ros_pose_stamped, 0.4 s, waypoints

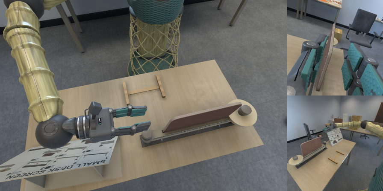R 897 -156 1075, -14 97 -18, 99 14 1, 36. Base. Camera 1043 -153 1507, -46 2 -89, 7 100 -1
pose: {position: {x: 0.8967, y: -0.1560, z: 1.0754}, orientation: {x: -0.500, y: -0.585, z: -0.421, w: 0.480}}
gripper: {position: 0.0359}
base: {forward: 0.0000, left: 0.0000, turn_left: 0.000}

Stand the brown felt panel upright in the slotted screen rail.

finished: true
